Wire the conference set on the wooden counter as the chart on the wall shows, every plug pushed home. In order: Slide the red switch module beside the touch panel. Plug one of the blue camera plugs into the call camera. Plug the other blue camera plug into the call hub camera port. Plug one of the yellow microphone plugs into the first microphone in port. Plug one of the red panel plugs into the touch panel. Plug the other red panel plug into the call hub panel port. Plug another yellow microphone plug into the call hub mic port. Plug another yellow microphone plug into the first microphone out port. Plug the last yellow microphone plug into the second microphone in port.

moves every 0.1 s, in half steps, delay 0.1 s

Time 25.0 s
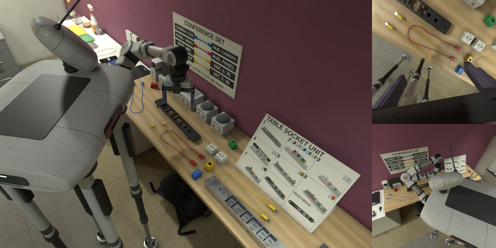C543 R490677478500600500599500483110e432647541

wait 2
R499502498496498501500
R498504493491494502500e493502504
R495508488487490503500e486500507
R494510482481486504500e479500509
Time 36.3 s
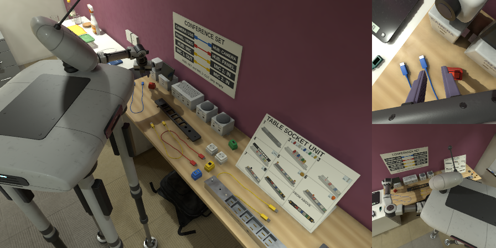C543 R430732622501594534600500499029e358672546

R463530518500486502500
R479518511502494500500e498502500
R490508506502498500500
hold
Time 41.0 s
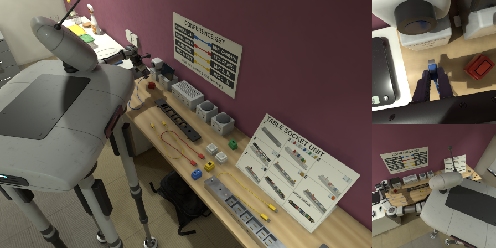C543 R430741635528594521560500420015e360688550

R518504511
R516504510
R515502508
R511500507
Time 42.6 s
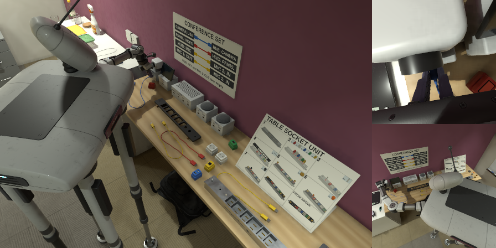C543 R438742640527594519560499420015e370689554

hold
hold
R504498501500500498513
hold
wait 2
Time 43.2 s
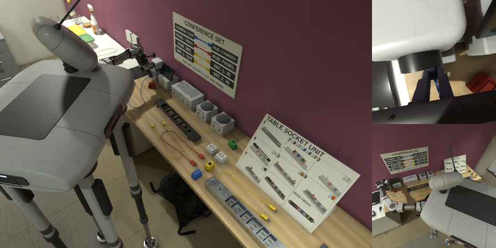C543 R438742640527594520560500420015e369690554

hold
hold
hold
R495488497e493484496
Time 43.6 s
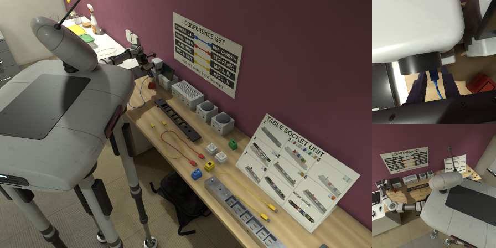C543 R438742640528594520560499420028e369690554

R489472493
R481452487
R476444482500498500500
R472446481500490500500
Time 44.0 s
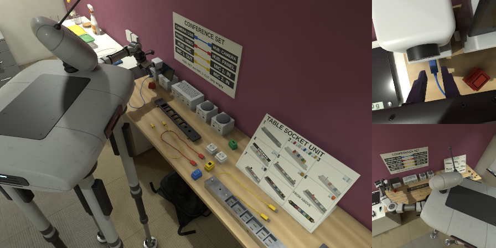C543 R435735638528594521560500420028e367686553

R470454480500478500500
R462470478500464500500e459466476
R454486477500452500500
R448502477500444500500
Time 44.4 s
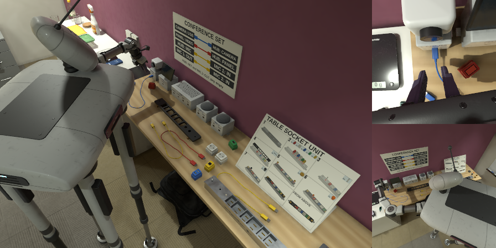C543 R429727634523594526574500433028e359680548

R449514479498442500500
R451524480498442500500e472480479
R453526480500444502500
R453530480500452502500
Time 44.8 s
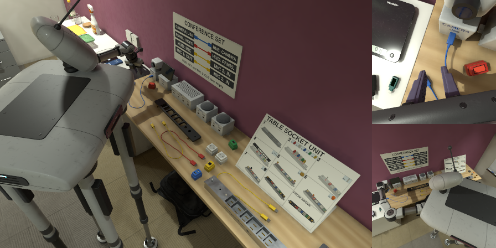C543 R418730629512594532595499468028e351676543

R455530483500462500500
R462528487500476500500
R474522490
R487512493498498500500
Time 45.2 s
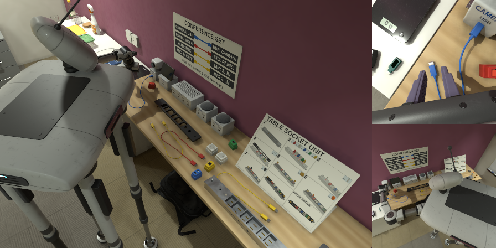C543 R410736626503594534600500491028e347675540

hold
hold
R500500500
R500502500
R500516500500496500500
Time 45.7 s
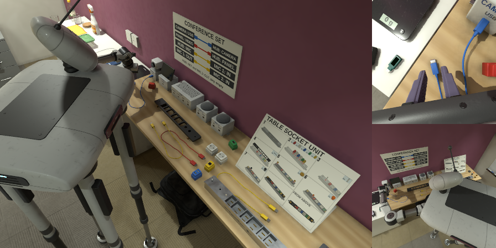C543 R409737625504594534600499491028e346676539

R500532500500494500500e501506502
R500546500
R500550500500498500500
R500542500
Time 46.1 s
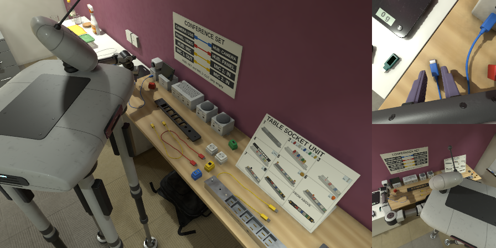C543 R409744625503594533600499494028e346677539

R500528500
R500514500
hold
hold
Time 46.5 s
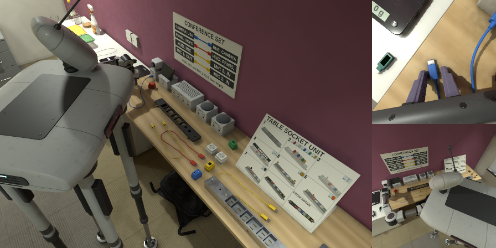C543 R409749625503594534600499494028e346681540

R500500500500500500472
hold
hold
hold
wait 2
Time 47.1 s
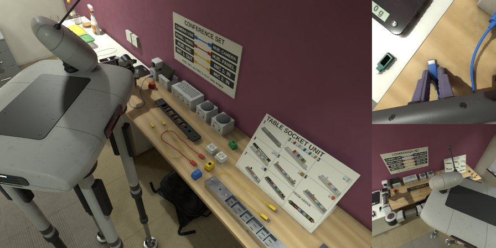C543 R409749625503594534600499494015e346681540

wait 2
R500486500
R502470499
R505444495502502500500e501464494
R510426492500504500500
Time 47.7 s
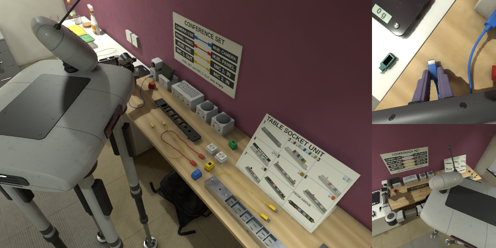C543 R409745625503594534600499494015e346680540

R518414486500512500500
R528418476498520500500
R545440459500526500500e500470492
R561464445500528500500e501476494
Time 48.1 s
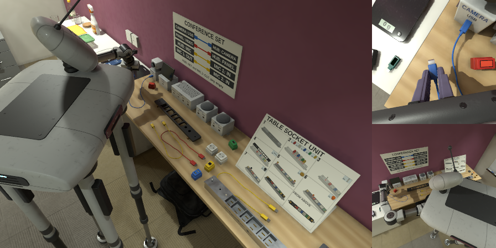C543 R414729621506594533599499484015e346672538

R571488435500530500500e502488499
R577500430498532500500e505498503
R579506429498532500500e509500506
R581506429498532500500e512500509
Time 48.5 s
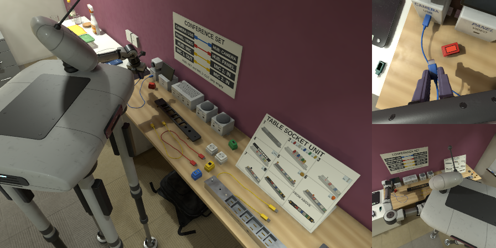C543 R428726608513594531593500463015e346669537

R579506429498530500500e516500512
R579506429498530500500e519500515
R579506429498530500500e524502518
R579504429500532500500e530504522
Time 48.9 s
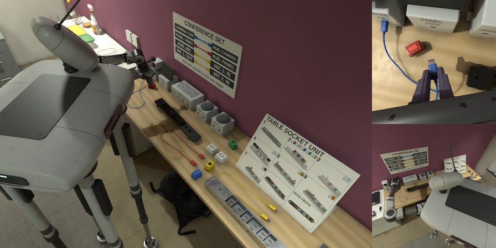C543 R445728594519594527583499444015e350669540

R579506429500532500500e534504523
R581508431499530498500e539504524
R581522437499528498500
R576534449500526500500
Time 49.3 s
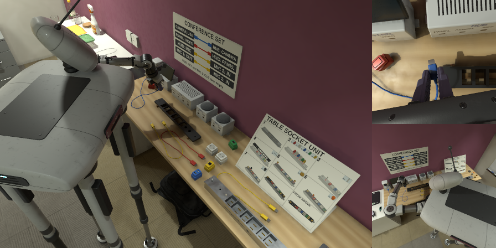C543 R461729580525594522569499428015e357669545

R565546462500520500500
R550548479500512500500
R535542490e531518518
R522530495e524506510
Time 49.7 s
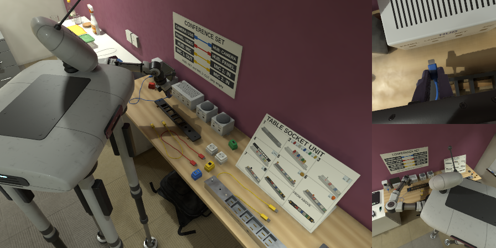C543 R473738573527594519559499420015e366674551

R511514498
hold
hold
hold
R508502502
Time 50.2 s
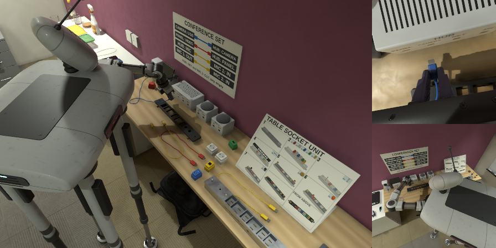C543 R475741573527594519560499420015e369675552

R515504506
R519506507
R521506507
R518506509
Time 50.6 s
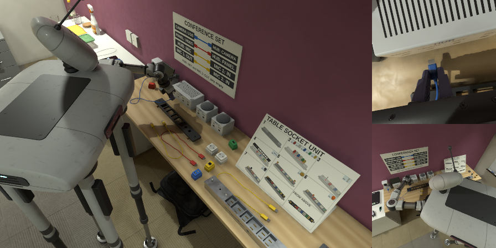C543 R478742573527594519560499420015e372676553

R514504510
R511500507
R511500507
R511500507
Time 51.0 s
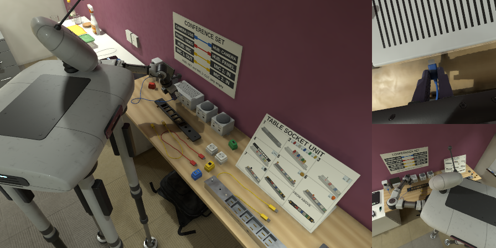C543 R481742575527594519559499420015e375677554

R510500509
R510498509
R512500509
R518500512
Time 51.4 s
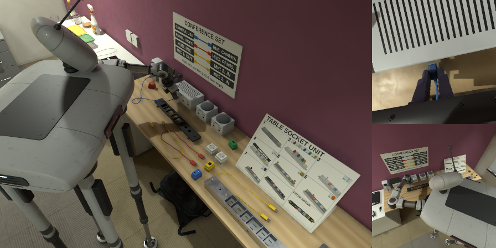C543 R483742576527595519560499420015e377678555

R519500515
R517500514
R512500509
R507500506
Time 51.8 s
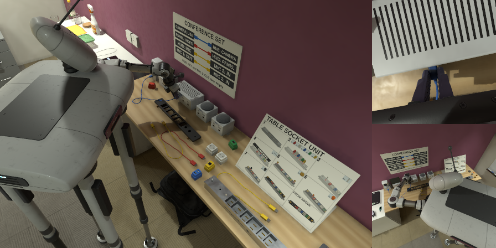C543 R484742577526595518559499420015e379678556

R503500503
hold
R503500503
hold
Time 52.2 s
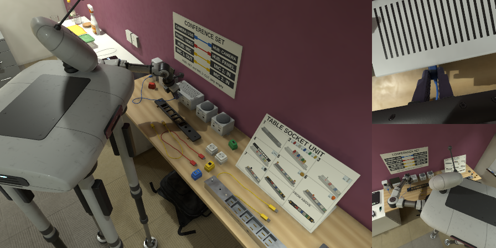C543 R484742577527595519560499420015e378678555

hold
R503500503500500498513
hold
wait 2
R502500500
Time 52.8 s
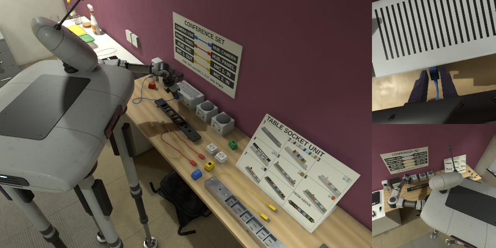C543 R484742577527594519560499420028e378678555

hold
R499492498e499488498
R493482496
R486466490
R481454487
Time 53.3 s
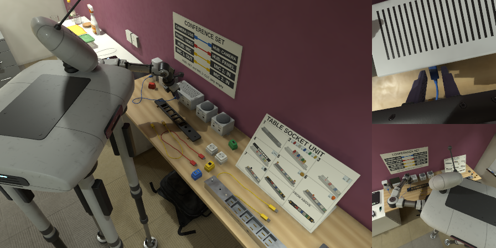C543 R484741577528594519560499420028e378676555

R479450485500496500500
R481456485500490500500e482468488
R480466483500478500500e489464487
R478470480500466500500e493458486
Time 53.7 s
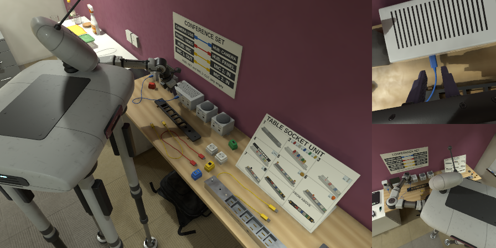C543 R480732574527594520562499422028e374672553

R478476474500454500500
R477482470500448500500
R477488468500444500500e510494500
R477492466502444500500e513502505
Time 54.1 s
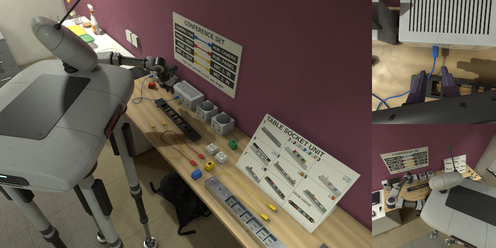C543 R475727569520594527582499443028e373663550

R480496464500444502500e518506509
R480496464500444502500e522508510
R480496464500444500500e523504508
R478498464502444500500
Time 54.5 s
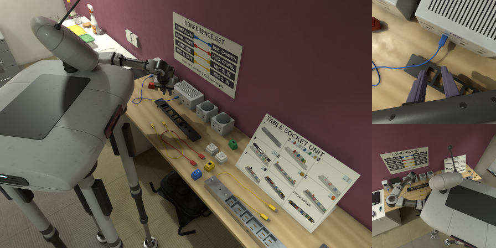C543 R471725562508594533598499479028e376665551

R478498462502444500500
R478500462500446502500
R478500464500446502500e525478498
R480500464500448500500e521480497
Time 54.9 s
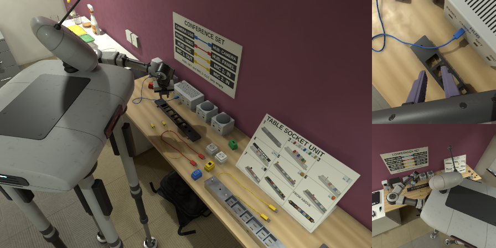C543 R467725554494594534598500518028e381662552

R482498465500458500500e515482496
R483498469500470500500
R486500480500484500500
R494500490
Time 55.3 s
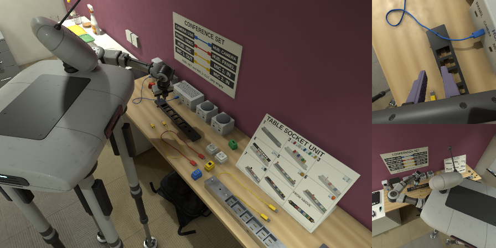C543 R463725547484594531589500546028e384658551

hold
hold
hold
B496498500
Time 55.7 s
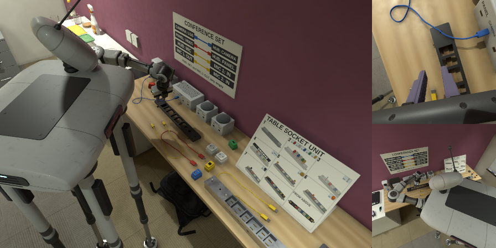C543 R462725546484594530587500549028e384658551

B484494500
R500500498500498500500 B469488500
B457483500
B454482499
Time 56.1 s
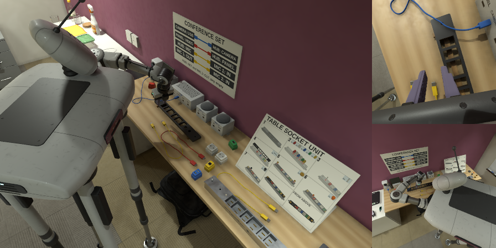C543 R464725538484594530587500549028e385658545

B460484499
B474490500
B490496501
hold
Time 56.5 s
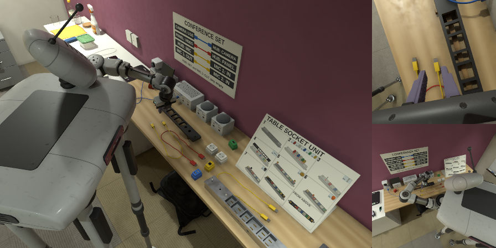C543 R467724522483594530587500549028e390658528

hold
hold
hold
hold
